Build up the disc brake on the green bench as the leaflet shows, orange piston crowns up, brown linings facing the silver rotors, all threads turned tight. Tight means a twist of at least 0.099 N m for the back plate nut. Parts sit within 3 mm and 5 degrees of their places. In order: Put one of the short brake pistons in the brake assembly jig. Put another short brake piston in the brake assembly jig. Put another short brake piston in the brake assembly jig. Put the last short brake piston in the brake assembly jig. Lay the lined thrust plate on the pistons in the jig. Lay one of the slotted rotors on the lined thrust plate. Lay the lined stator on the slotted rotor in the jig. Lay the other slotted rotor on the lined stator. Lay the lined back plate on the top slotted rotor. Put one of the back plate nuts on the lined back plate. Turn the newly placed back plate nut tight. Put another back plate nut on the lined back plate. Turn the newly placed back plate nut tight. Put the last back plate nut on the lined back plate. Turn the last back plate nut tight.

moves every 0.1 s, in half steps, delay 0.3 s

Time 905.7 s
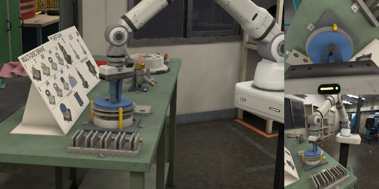C515 R476612650500600501415500448012e550502672

R499500503499626503500
R501500502498620501500
R501500502498606501510
R501500502500568500508
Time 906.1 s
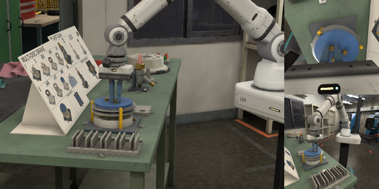C515 R476612650500600500406500533012e550502672

hold
hold
hold
hold
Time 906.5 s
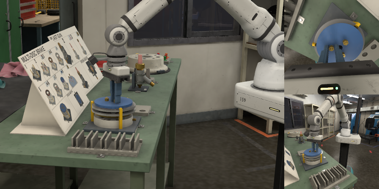C515 R476612650500600500450500586022e550502672

R500498500500452500500
R500498500500402500500
R500500500500376500500
R501500502502376499500
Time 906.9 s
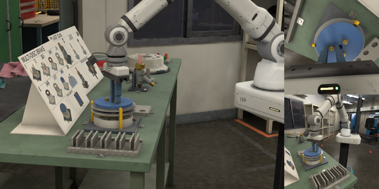C515 R476612650500600500450500586020e550502672

R501500502502376499500
R500500500502374499500
R498500501500374500500
R498500501500374500500
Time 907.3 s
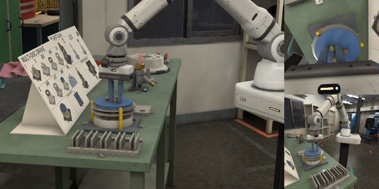C515 R476612651500600500402500519020e550502672

R500498500500376500500
R502498499502376499500
R502500499502374499500
R500500500502374499500
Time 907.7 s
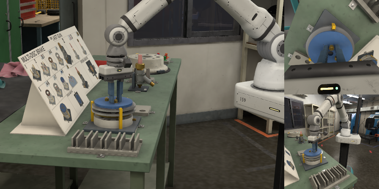C515 R475612651500600500423500436020e550502672

R500500500502376499500
R500498500500376500500
R499500498500374500500
R500500500503374501500
